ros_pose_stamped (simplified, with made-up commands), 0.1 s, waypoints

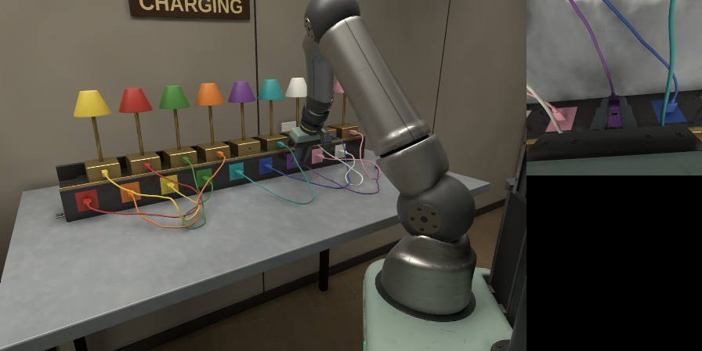R 342 -498 61, 30 -30 -91, 72 70 0, 17. Base. Camera 177 584 377, 24 -92 -32, -97 -25 -3
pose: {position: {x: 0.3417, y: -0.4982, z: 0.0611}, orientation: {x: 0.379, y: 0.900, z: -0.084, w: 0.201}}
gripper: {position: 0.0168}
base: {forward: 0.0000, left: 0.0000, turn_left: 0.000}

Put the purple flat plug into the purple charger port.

pose: {position: {x: 0.3542, y: -0.5152, z: 0.0612}, orientation: {x: 0.379, y: 0.900, z: -0.084, w: 0.201}}
gripper: {position: 0.0000}
base: {forward: 0.0001, left: -0.0001, turn_left: 0.000}
